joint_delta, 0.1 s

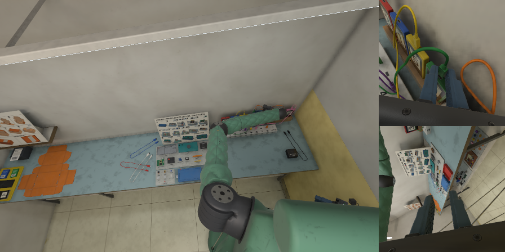R joints -27 9 20 136 83 -95 28, 381 -235 292, 19 88 -43, -21 -39 -90, 24. L joints 56 20 -78 67 16 -106 120, 913 221 185, 21 76 -61, 96 -27 -1, 13. Torso joints 933. Base. Camera -2 228 1422, 42 30 -85, 42 -90 -11

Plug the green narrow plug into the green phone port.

L500498495498494502500487 B500500500
